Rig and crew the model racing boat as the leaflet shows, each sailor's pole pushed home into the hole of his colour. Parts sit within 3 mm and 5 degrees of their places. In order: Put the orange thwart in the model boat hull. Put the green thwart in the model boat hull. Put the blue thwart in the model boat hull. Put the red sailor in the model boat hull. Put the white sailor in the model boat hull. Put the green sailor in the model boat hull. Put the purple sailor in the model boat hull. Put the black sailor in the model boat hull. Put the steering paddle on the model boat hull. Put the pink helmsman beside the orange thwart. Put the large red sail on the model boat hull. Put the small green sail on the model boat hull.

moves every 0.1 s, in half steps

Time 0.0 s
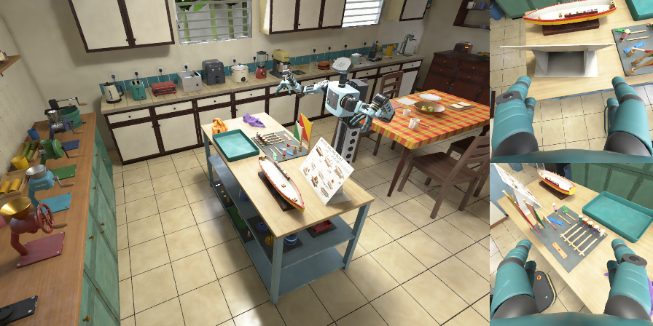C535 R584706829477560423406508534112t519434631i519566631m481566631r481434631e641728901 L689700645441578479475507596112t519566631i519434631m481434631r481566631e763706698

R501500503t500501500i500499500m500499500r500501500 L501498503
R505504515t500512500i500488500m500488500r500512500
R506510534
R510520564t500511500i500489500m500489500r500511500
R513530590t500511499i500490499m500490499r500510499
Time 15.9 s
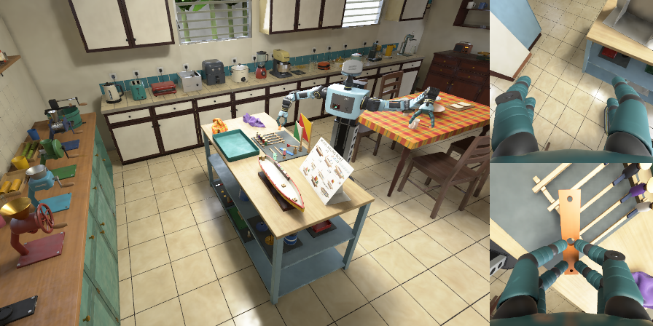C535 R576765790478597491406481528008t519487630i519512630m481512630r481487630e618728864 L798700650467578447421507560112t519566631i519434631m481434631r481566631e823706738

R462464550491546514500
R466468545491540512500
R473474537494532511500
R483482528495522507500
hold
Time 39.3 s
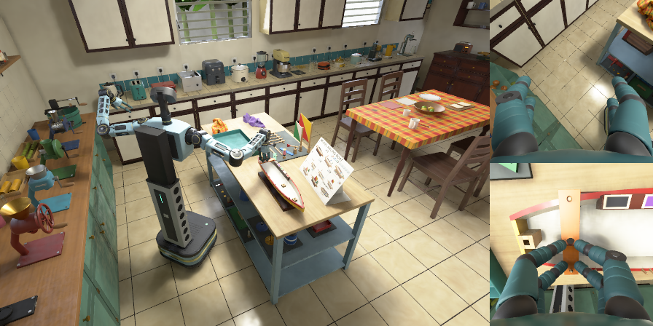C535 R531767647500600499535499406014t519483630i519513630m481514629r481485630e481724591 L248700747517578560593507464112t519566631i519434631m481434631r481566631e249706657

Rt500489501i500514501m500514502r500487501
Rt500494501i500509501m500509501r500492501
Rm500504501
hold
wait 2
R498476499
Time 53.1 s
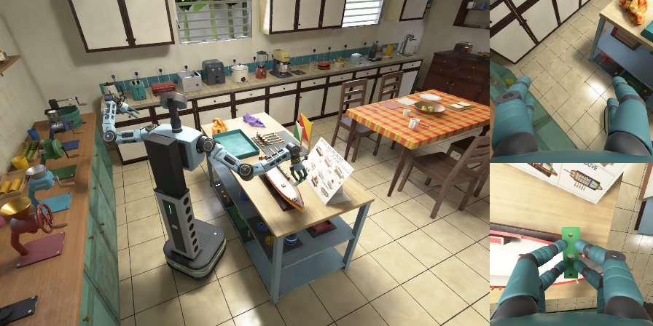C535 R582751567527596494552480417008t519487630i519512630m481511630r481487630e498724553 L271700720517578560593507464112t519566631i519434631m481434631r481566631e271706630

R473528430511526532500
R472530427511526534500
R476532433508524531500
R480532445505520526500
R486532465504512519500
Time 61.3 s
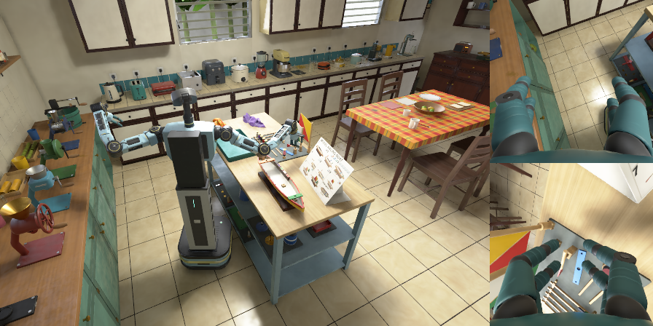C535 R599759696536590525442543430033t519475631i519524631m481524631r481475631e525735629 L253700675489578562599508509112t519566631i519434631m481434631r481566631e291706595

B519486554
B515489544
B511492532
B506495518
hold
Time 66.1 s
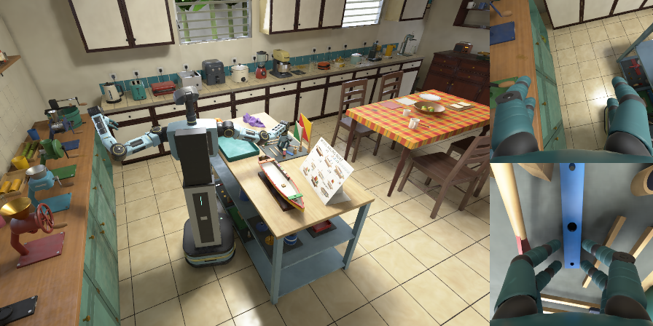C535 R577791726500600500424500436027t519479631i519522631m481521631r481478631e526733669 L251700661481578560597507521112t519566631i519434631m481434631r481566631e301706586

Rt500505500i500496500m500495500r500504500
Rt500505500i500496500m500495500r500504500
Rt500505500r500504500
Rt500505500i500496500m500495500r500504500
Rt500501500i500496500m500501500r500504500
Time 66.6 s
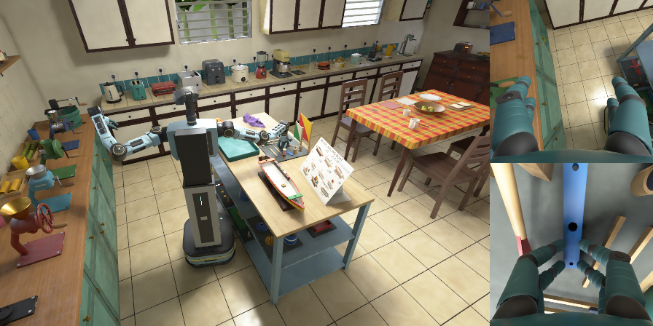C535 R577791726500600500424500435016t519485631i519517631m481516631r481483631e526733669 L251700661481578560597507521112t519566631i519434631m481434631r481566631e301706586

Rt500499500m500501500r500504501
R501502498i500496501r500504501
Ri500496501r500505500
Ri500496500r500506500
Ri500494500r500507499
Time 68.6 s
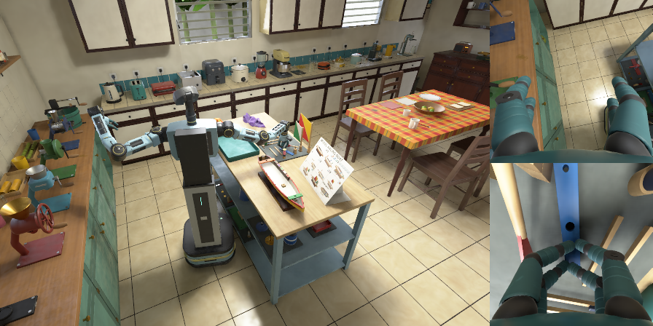C535 R577789725500600500423500436000t519497627i519512631m481501625r481490631e526733669 L251700661481578560597507521112t519566631i519434631m481434631r481566631e301706586

R498434495504496495500e510496474
R494418487507494488500e509506454
R488408474511490476500e503522429
R484404462515486467500t500503499i500481491m500495498r500518491e500526408
R484400453519484462500t500499501i500493497m500502502r500508497e495526400
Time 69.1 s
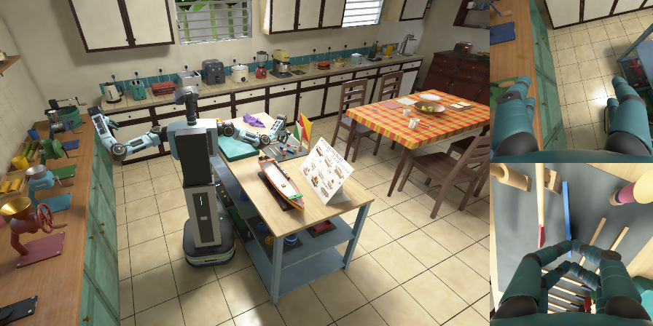C535 R575772722514599507428515432000t519495628i519506629m481503626r481493630e527735658 L251700661481578560597508521112t519566631i519434631m481434631r481566631e301706586

R482400451520484458500t500497503i500500502m500508505r500500501e493518399
R482400451520484458500t500497503m500507505r500501501e490510407
R481406454517486460500t500499502i500498501e486510418
R485420460515488467500t500502501m500500501r500501501e487504433
R488440470510490474500t500503500m500498500e493494446
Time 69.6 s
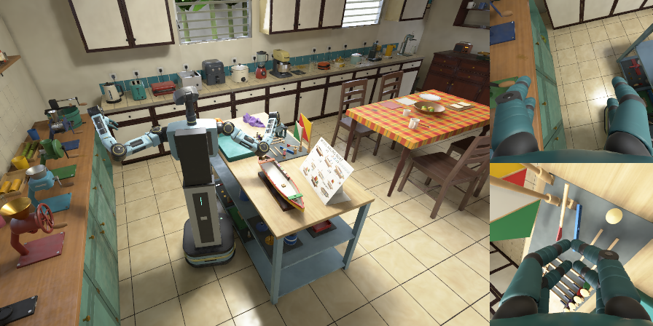C535 R572753713539589523444543429000t518492631i519507632m481510631r481494631e525739639 L251700661481578560597507521112t519566631i519434631m481434631r481566631e301706586

R494462483506494485500t500503500m500497500r500501500e498490465
Rt500502499i500494498m500498499r500504498
Rt500503498i500492497m500496498r500506497
hold
R500500500t500504499r500505498
Rt500504499m500496499
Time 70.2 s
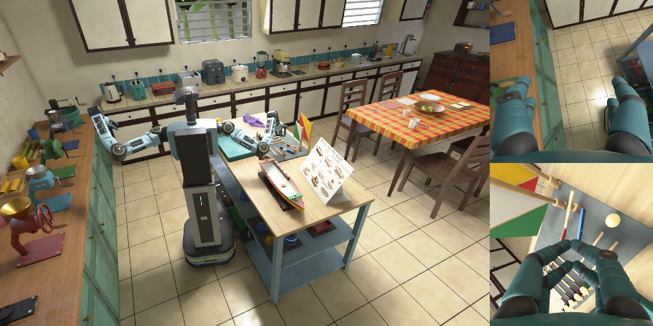C535 R571749711542587525447546429000t518493631i519505632m481508630r481495630e524737635 L251700661481578560597507521112t519566631i519434631m481434631r481566631e301706586

R502506501499500504500t500501499i500496498m500498499r500502499
R504516506495502509500t500493499i500506499m500506500r500493500
R509530510491504518500t500485500i500516500m500514501r500483501
R511542515486506525500t500483501i500519500m500516501r500481501
R513548516484506530500
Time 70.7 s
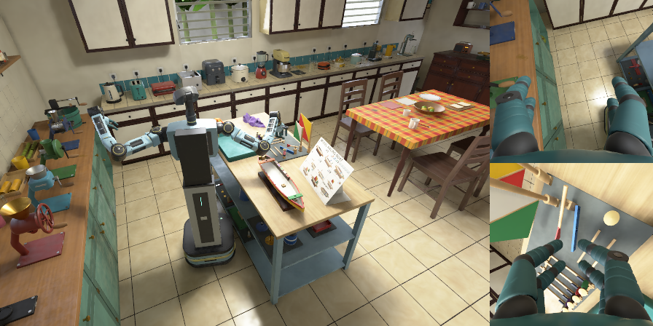C535 R573755713533592519441536428025t518478631i519520631m481521631r481480632e526736638 L251700661481578560597507521112t519566631i519434631m481434631r481566631e301706586

R513550516482506532500t500495500m500506500
R513550516482506532500
R513550516484508532500i500501500
R513552518484508532500
R514556518484506530500
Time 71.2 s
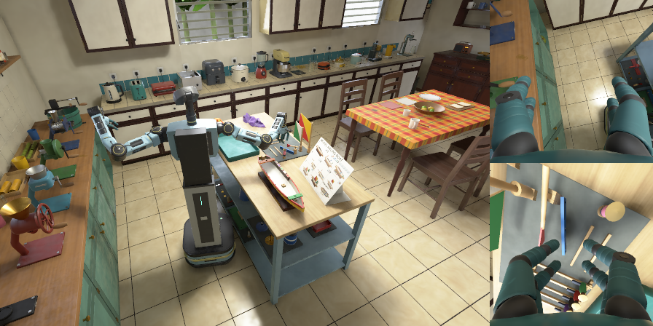C535 R575766716510599505432511428033t518475631i519525631m481525631r481475632e531729648 L251700661481578560597507521112t519566631i519434631m481434631r481566631e301706586

R518560520486506525500
R522562521491504518500
R521554519
R518542515499502504500
R513528511
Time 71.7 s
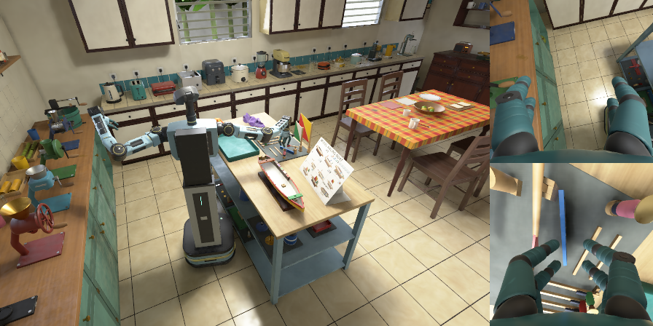C535 R578778720499600499429499429033t519475631i519525631m481525631r481475632e532722659 L251700661481578560597507521112t519566631i519434631m481434631r481566631e301706586

R508518507
R505510504
hold
hold
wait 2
R498514499
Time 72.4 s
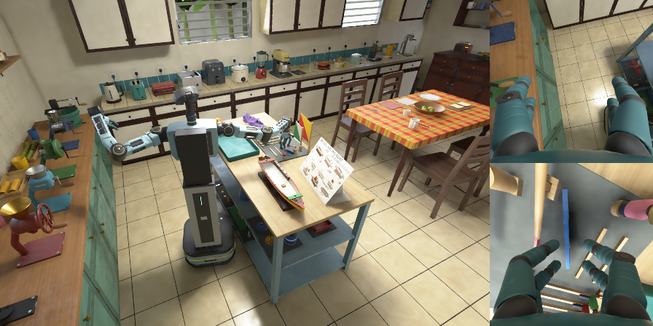C535 R579780721499600499429499429033t519475631i519525631m481525631r481475632e532721661 L251700661481578560597507521112t519566631i519434631m481434631r481566631e301706586

R498530499501500498500
R498542499
R496544499
R493534495
R488520491
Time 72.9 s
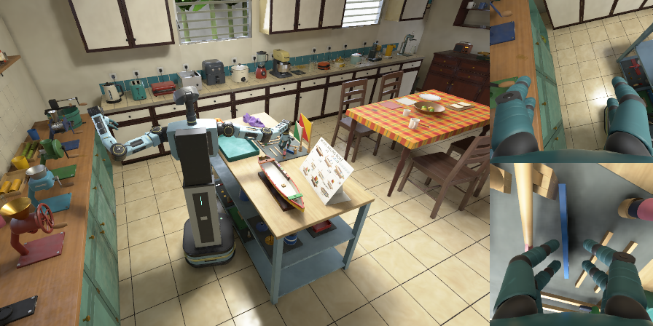C535 R579787721500600500429500429033t519475631i519525631m481525631r481475632e532723661 L251700661481578560597507521112t519566631i519434631m481434631r481566631e301706586

R486508486
R486500486
R490490488
R493480489
R504476495
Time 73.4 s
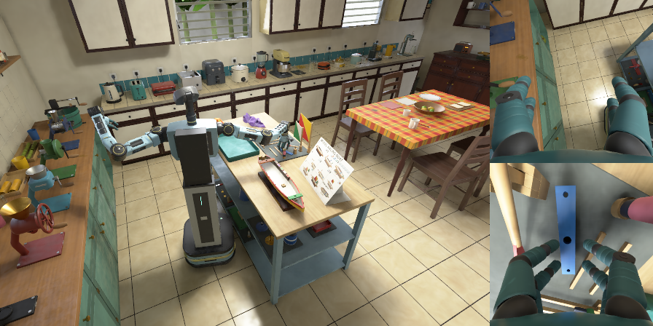C535 R577787718500600500429500429033t518475631i519525631m481525631r481475632e532725657 L251700661481578560597507521112t519566631i519434631m481434631r481566631e301706586

R511476500
R514482503
R510488502
hold
hold
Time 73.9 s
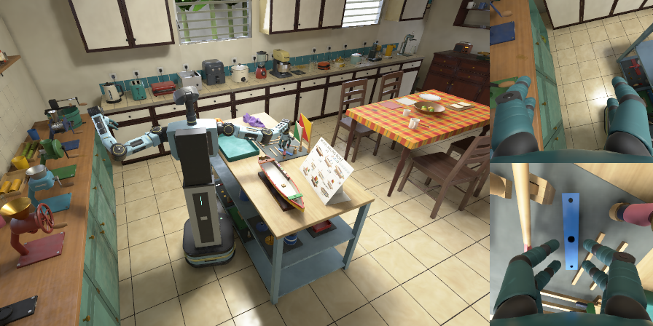C535 R579784718500600500429500429033t519475631i519525631m481525631r481475632e532723658 L251700661481578560597507521112t519566631i519434631m481434631r481566631e301706586

hold
R503516499
R503532497502498501500
R503538497
R501534496
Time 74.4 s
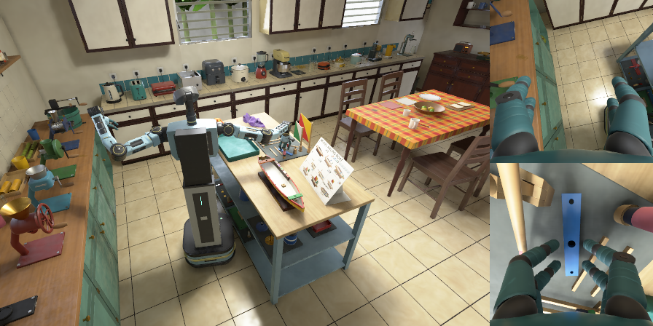C535 R579788718500600500430500429033t519475631i519525631m481525631r481475632e532724659 L251700661481578560597507521112t519566631i519434631m481434631r481566631e301706586

R501524498
R501516498
hold
hold
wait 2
R498500499t500505500i500494500m500495500r500506500
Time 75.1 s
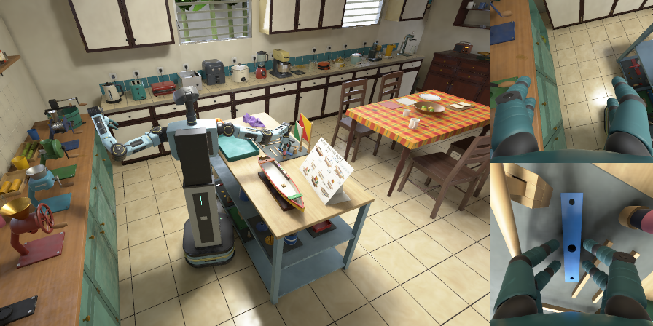C535 R579791718500600500430500429033t519475631i519525631m481525631r481475632e532725659 L251700661481578560597507521112t519566631i519434631m481434631r481566631e301706586

hold
Rt500505500m500495500r500506500
R500500500t500505500i500494500m500495500r500506500
Rt500505500i500494500m500495500r500506500
Rt500503500i500499500m500495500r500502500
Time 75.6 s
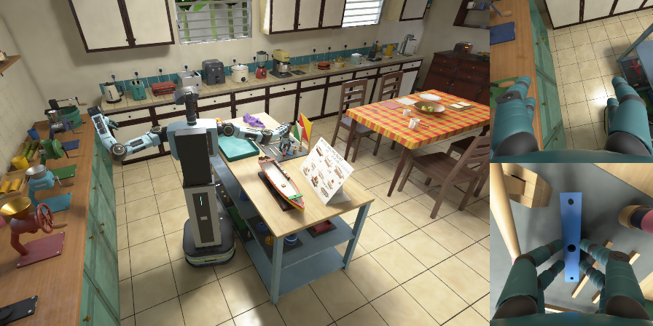C535 R579791718500600501430500429020t518482631i519519632m481519631r481482632e532725659 L251700661481578560597507521112t519566631i519434631m481434631r481566631e301706586

Rt500504499i500492497m500493498r500508497
Rt500505498i500490496m500491497r500510496
Rm500492497
Rt500505498i500492497m500492497r500509497
Rt500504499i500493498m500493498r500508498
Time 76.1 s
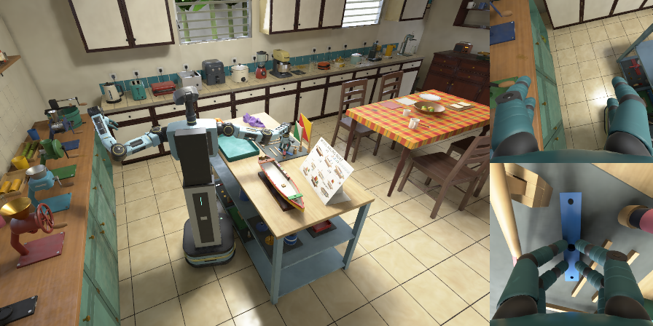C535 R579791718500600501430500429009t518488630i519513630m481513630r481488630e532725659 L251700661481578560597507521112t519566631i519434631m481434631r481566631e301706586

Rt500504499i500491497m500492497r500509497
Rt500505498i500490496m500491496r500510496
Ri500489496m500489496r500512495
Rt500506497i500487495m500488495r500513494
Rt500507497i500486494m500487494r500514494
Rt500508497i500485494m500486494r500515493
Rt500509496i500484493m500484493r500517492
R501502498i500483493
R500484500
R500460500
R499432497502500494500
R496414494504496489500
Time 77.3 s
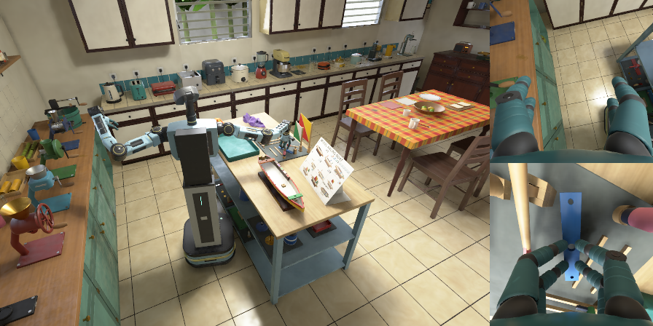C535 R579784718501600501430502429009t518488630i519513630m481513630r481488630e532723657 L251700661481578560597508521112t519566631i519434631m481434631r481566631e301706586

R496396488508494478500
R497380484515490467500
R501370479517488460500
R503366475518488458500
R501368475518488458500
